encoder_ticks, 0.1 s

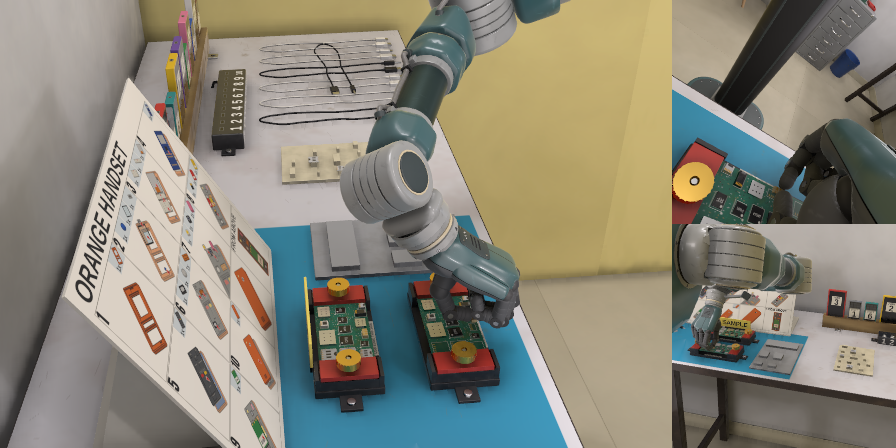R joints 71 11 -96 73 109 -89 -114, 420 59 29, 0 1 -100, -99 10 0, 0, tips 17 37 106, 19 54 108, 6 44 70, -10 40 63, -21 39 57. Torso joints 707. Base. Camera 631 740 616, -7 -84 -54, -100 9 -2
2851,2171,951,2879,3288,1038,753,0,17,37,106,19,54,108,6,44,70,-10,40,63,-21,39,57,707,0,0,2048

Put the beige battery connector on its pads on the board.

2841,2169,950,2871,3284,1047,754,0,17,38,105,19,53,108,6,44,70,-10,40,63,-21,39,56,707,0,0,2048
